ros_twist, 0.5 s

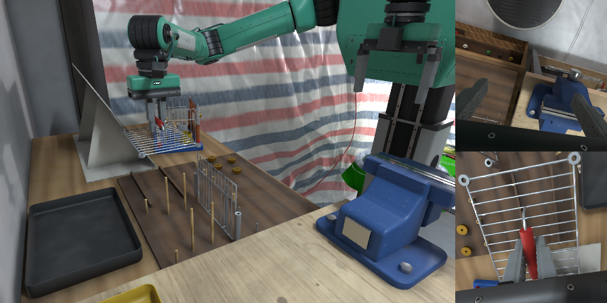R 647 -266 167, 0 1 -100, 100 -10 0, 13. L 324 100 283, 0 0 -100, 0 100 0, 110. Base. Camera 911 373 387, -55 -74 -39, -81 59 2

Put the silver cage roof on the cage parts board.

right_twist: {linear: {x: 0.033, y: -0.003, z: -0.127}, angular: {x: 0.00, y: 0.00, z: 0.00}}
right_gripper: {position: 0.008}
left_twist: {linear: {x: 0.000, y: 0.000, z: 0.000}, angular: {x: 0.00, y: 0.00, z: 0.00}}
left_gripper: {position: 0.110}
cmd_vel: {linear: {x: 0.000, y: 0.000}, angular: {z: 0.000}}
